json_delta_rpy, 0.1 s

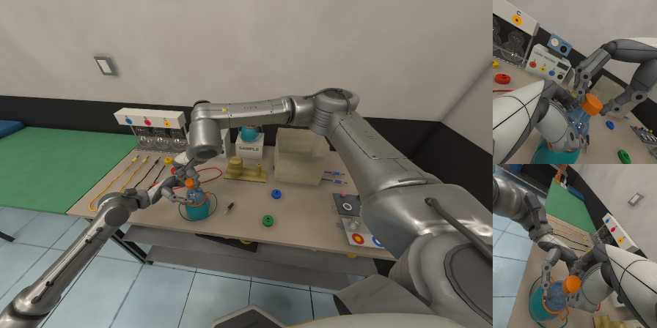R 560 44 177, 0 0 -100, 80 60 -1, 31, tips 14 25 134, 25 72 135, 6 73 135, -11 67 131. L 561 45 119, -30 -87 -39, -95 32 0, 52, tips 13 -16 134, 26 -81 135, 7 -86 135, -12 -83 132. Base. Head -18 42. Camera 135 -25 608, 71 -23 -67, -31 -95 0

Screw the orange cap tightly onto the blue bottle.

{"right": {"grip": 0.16}, "left": {"grip": 0.36}}
